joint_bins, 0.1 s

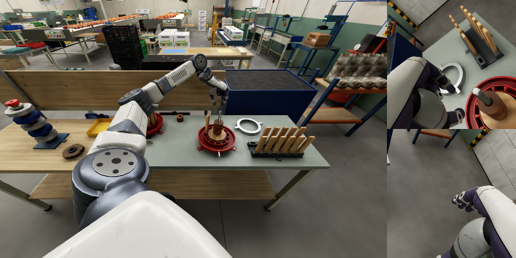R joints 112 67 -60 90 -96 106 -159, 491 -426 548, 0 0 -100, 100 0 0, 96, tips 15 -12 123, 21 106 124, 4 106 125, -13 107 122, -28 104 102. L joints 65 64 -47 71 100 -75 -39, 605 447 269, 2 -8 -100, -76 65 -7, 16, tips 15 -25 124, 15 -68 125, 6 -44 73, -10 -40 65, -22 -39 59. Torso joints 730. Head 50 43. Camera 104 63 648, 48 56 -68, 76 -65 0

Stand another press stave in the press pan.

128 128 128 128 128 128 128 255 128 128 128 128 128 128 128 128 128 128 128 128 128 128 128 128 127 126 136 120 136 151 42 128 128 128 128 128 128 128 128 128 128 128 128 128 128 128 128 128 128
